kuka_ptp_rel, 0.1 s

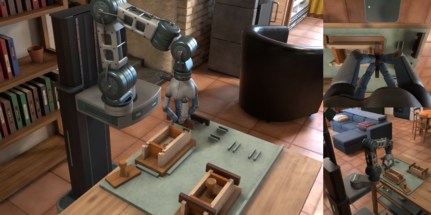R joints 49 -60 -12 129 -1 64 -33, 413 -74 133, -1 1 -100, 70 71 0, 15, tips 0 -17 155, 17 0 156, 0 17 156, -17 0 155. Torso joints 555. Base. Camera 951 -983 803, -48 71 -51, 82 57 2

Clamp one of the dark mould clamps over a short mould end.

PTP_REL {A1 0.07, A2 0.05, A3 0.11, A4 0.16, A5 -0.01, A6 -0.27, A7 -0.11}
GRIP(0.4)
